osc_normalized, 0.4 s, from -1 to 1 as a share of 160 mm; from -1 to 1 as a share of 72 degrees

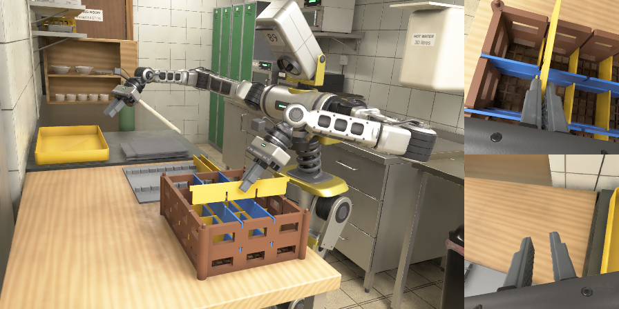R 573 -447 227, 75 16 -64, 21 -98 0, 20. L 509 261 168, 59 -15 -79, -24 -97 0, 3. Base. Camera 1075 920 497, -60 -75 -28, -79 61 6

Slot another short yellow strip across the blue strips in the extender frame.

[0.000, 0.000, 0.000, 0.000, 0.000, 0.000, 0.63, 0.008, 0.011, -0.014, 0.000, 0.000, 0.000, 1.00, 0.000, 0.000, 0.000]
